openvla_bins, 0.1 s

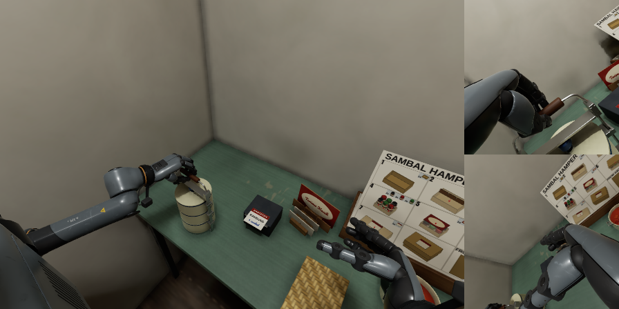R 195 147 406, -62 -33 71, 76 -4 65, 96, tips 17 -13 122, 29 106 123, 6 107 125, -18 107 121. L -146 71 775, 46 37 81, -59 80 -3, 11, tips 17 -34 124, 25 -62 125, 6 -60 124, -14 -58 121. Base. Camera 1627, -3 -76 -65

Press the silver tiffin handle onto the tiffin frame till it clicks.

128 128 128 128 128 128 255 128 128 128 128 128 128 128 128 128 128 128 128 128 127 127 128 128 128 1 128 128 128 128 128 128 128 128 128 128 128 128 128 128 128
